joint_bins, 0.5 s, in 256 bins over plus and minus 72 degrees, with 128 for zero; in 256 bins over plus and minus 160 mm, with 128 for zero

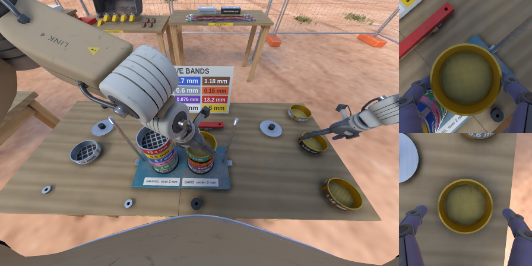R joints 110 67 -127 88 -56 2 -160, 434 -519 68, 27 0 -96, 1 -100 1, 121, tips 0 -69 146, 0 68 147. L joints 113 2 -101 121 -65 -10 -101, 335 1 156, 31 -26 -91, -64 -77 0, 100, tips 0 59 146, 0 -57 147. Torso joints 469. Base. Camera 97 -1 545, 60 1 -80, 2 -100 0

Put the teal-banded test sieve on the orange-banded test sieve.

118 125 124 123 141 128 128 243 128 128 128 128 128 128 123 127 123 127 130 122 126 172 128 128 128 128 128 128 130 128 128 128
